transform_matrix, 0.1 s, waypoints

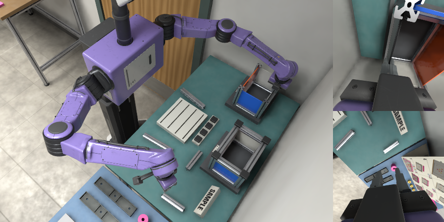R 531 -328 297, 0 0 -100, 95 -32 0, 38. L 642 456 154, -1 24 -97, -100 -2 0, 3. Base. Camera 712 -550 1239, -33 42 -84, 78 63 1
right matrix: 0.319 0.948 0.005 0.531 0.948 -0.319 0.003 -0.328 0.004 0.004 -1.000 0.297; gripper: 0.038
left matrix: 0.018 -1.000 -0.007 0.642 -0.970 -0.019 0.241 0.456 -0.241 0.002 -0.971 0.154; gripper: 0.003
base: 0.000 0.000 0.000

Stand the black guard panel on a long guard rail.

right matrix: 0.319 0.948 0.005 0.531 0.948 -0.319 0.006 -0.329 0.007 0.003 -1.000 0.297
left matrix: 0.010 -1.000 0.000 0.643 -0.971 -0.010 0.239 0.455 -0.239 -0.002 -0.971 0.154; gripper: 0.000
base: 0.000 0.000 -0.001
